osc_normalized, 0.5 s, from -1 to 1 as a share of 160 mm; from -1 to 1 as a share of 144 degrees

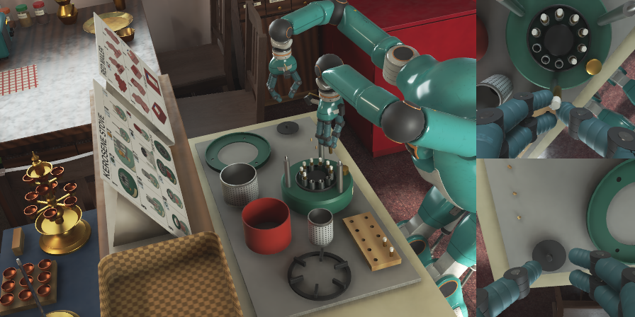R 437 -377 200, 0 -1 -100, 100 -7 0, 25, tips 0 -22 146, 12 20 147, -12 20 147. L 416 -13 244, -1 1 -100, -85 -53 1, 0, tips 0 9 145, 12 -10 147, -12 -6 146. Base. Camera 929 1283 1245, -15 -79 -60, -96 26 -11

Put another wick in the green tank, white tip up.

[0.000, 0.000, 0.000, 0.000, 0.000, 0.000, 0.60, 0.000, 0.000, 0.000, 0.000, 0.000, 0.000, 0.000, 0.000, 0.000, 0.021, -0.076, -0.522, -0.002, 0.000, -0.101, 1.00, 0.000, 0.000, 0.000, 0.000, 0.000, 0.000, 0.000, 0.000, 0.000, 0.000, 0.000, 0.000]
